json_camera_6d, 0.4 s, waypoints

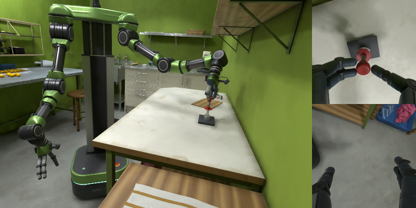R -567 350 933, 21 98 8, 7 6 -100, 126, tips 0 -75 146, 12 74 147, -12 74 147. L 304 -24 987, -6 95 30, -57 21 -79, 27, tips 0 22 129, 12 -22 131, -12 -21 130. Base. Camera 1236, 7 -95 -30
{"right": {"position": [-0.567, 0.350, 0.933], "rotation": [0.976, -0.212, 0.060, 0.075, 0.063, -0.995], "gripper": 0.126, "thumb": [0.000, -0.075, 0.146], "index": [0.012, 0.074, 0.147], "middle": [-0.012, 0.074, 0.147]}, "left": {"position": [0.304, -0.024, 0.987], "rotation": [0.816, 0.222, -0.533, -0.574, 0.212, -0.791], "gripper": 0.027, "thumb": [0.000, 0.022, 0.129], "index": [0.012, -0.022, 0.131], "middle": [-0.012, -0.021, 0.130]}, "base": [0.000, 0.000, 0.000]}

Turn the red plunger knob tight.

{"right": {"position": [-0.567, 0.350, 0.933], "rotation": [0.975, -0.213, 0.060, 0.075, 0.062, -0.995], "gripper": 0.126, "thumb": [0.000, -0.075, 0.146], "index": [0.012, 0.074, 0.147], "middle": [-0.012, 0.074, 0.147]}, "left": {"position": [0.304, -0.023, 0.987], "rotation": [0.968, 0.133, -0.212, -0.242, 0.279, -0.929], "gripper": 0.028, "thumb": [0.000, 0.022, 0.129], "index": [0.012, -0.022, 0.130], "middle": [-0.012, -0.022, 0.130]}, "base": [0.000, 0.000, 0.000]}
